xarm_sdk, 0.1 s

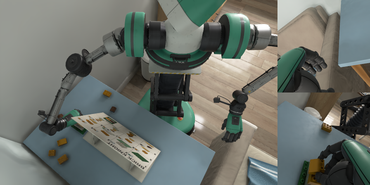R 305 -548 787, -14 -3 -99, -77 63 9, 7, tips 17 34 124, 27 73 128, 5 39 114, -10 43 56, -22 42 51. L 352 269 814, 16 -3 -99, -98 9 -17, 46, tips 15 -17 124, 21 -77 125, 4 -78 125, -12 -78 122, -27 -80 109. Base. Camera 630 -123 1782, -46 -7 -89, -7 100 -4
right.set_servo_cartesian([305.5, -548.3, 786.9, 174.9, -6.3, -128.8])
right.set_gripper_position(65)
right.move_thumb(16.9, 33.8, 123.6)
right.move_index(26.5, 72.9, 127.6)
right.move_middle(5.0, 39.4, 113.7)
right.move_ring(-10.0, 43.1, 55.9)
right.move_little(-21.6, 41.6, 50.8)
left.set_servo_cartesian([352.5, 268.9, 814.0, -170.4, -0.9, -95.1])
left.set_gripper_position(404)
left.move_thumb(14.9, -16.8, 124.2)
left.move_index(20.9, -77.2, 125.4)
left.move_middle(4.1, -77.5, 124.9)
left.move_ring(-12.4, -78.2, 121.7)
left.move_little(-27.5, -79.7, 109.3)
base.move(0.0, 0.0, 0.0)

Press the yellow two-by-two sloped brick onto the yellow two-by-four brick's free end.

right.set_servo_cartesian([305.0, -548.5, 784.4, 174.9, -6.2, -128.8])
right.set_gripper_position(4)
right.move_thumb(19.9, 58.8, 113.6)
right.move_index(21.3, 45.1, 119.4)
right.move_middle(5.0, 38.9, 113.3)
right.move_ring(-10.2, 43.4, 55.8)
right.move_little(-21.3, 41.6, 50.7)
left.set_servo_cartesian([352.5, 268.6, 814.1, -170.4, -0.9, -95.1])
left.set_gripper_position(406)
left.move_thumb(14.8, -16.5, 124.3)
left.move_index(20.9, -77.7, 125.1)
left.move_middle(4.1, -78.1, 125.2)
left.move_ring(-12.4, -78.3, 121.6)
left.move_little(-27.4, -79.7, 109.3)
base.move(0.0, 0.1, 0.0)
